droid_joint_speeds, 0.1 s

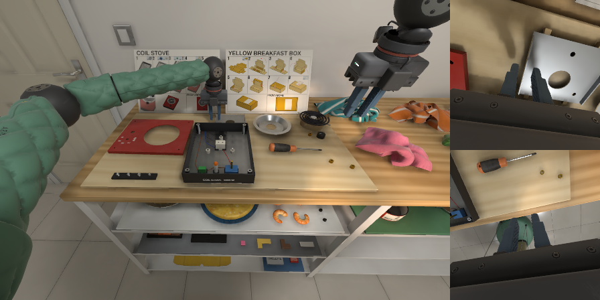R joints 137 68 -111 134 110 -91 64, 528 -302 264, 14 0 -99, 0 -100 0, 23. L joints 89 29 -88 88 89 -91 59, 862 56 45, 0 0 -100, 0 -100 0, 23. Torso joints 585. Base. Camera 147 -1 472, 75 1 -66, 2 -100 0

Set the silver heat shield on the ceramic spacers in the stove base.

[0.00, 0.00, 0.00, 0.00, 0.00, 0.00, 0.00, 0.79, -0.01, 0.00, 0.00, -0.02, -0.01, 0.01, -0.01, 0.79, 0.000, 0.000, 0.000, 0.00]
